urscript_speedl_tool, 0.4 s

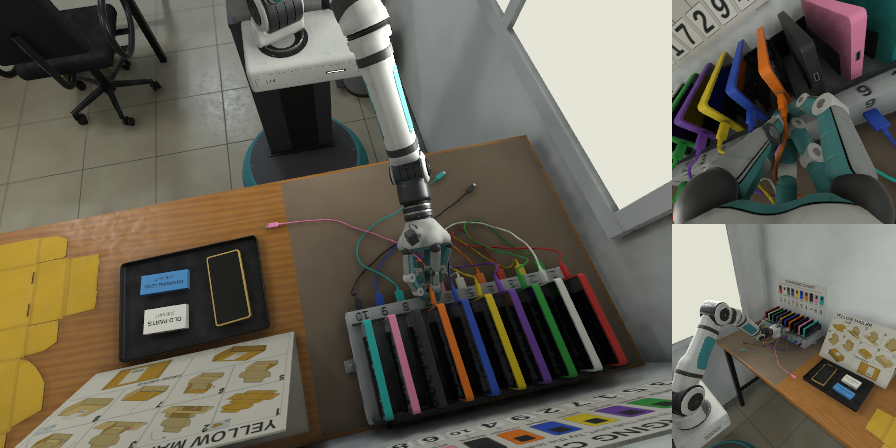R 183 694 141, 17 32 -93, -20 94 29, 0, tips 0 -6 150, 20 -7 144, 10 -4 148, 5 6 148, -6 4 149. Base. Camera 1599, -2 92 39, 100 2 0

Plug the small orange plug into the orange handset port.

speedl(in_tool([0.003, 0.003, -0.029, 0.00, 0.00, 0.00]), a=5)
rq_move(232)
set_thumb([0.000, -0.004, 0.002])
set_index([0.005, -0.001, 0.003])
set_middle([0.004, 0.004, 0.004])
set_ring([-0.003, 0.005, 0.004])
set_little([-0.005, -0.002, 0.004])
set_base([0.000, 0.000, 0.000])
